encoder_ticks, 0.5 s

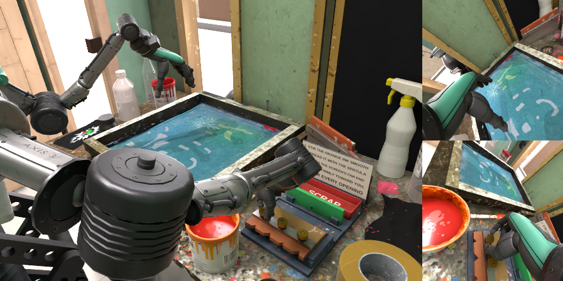R joints 70 63 -84 79 118 -51 -68, 514 -303 80, -1 0 -100, 40 92 0, 15, tips 17 27 124, 16 68 125, 7 45 63, -10 43 56, -22 41 51. L joints 38 7 -18 107 5 -99 20, 555 124 235, 0 0 -100, -100 0 0, 96, tips 15 12 123, 21 -106 124, 4 -106 125, -13 -107 122, -28 -104 102. Torso joints 259. Base. Camera 118 -705 597, 48 72 -51, 81 -58 -7
2843,2761,1088,2946,3388,1470,1276,15,17,27,124,16,68,125,7,45,63,-10,43,56,-22,41,51,2477,2130,1841,3261,2107,920,2273,96,15,12,123,21,-106,124,4,-106,125,-13,-107,122,-28,-104,102,259,0,0,2048

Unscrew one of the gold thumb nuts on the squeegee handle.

2923,2853,939,3166,2902,1717,2132,18,15,24,124,16,69,125,7,44,71,-10,42,64,-21,39,57,2476,2130,1840,3260,2106,921,2273,96,15,12,123,21,-106,124,4,-106,125,-13,-107,122,-28,-104,102,260,0,0,2048
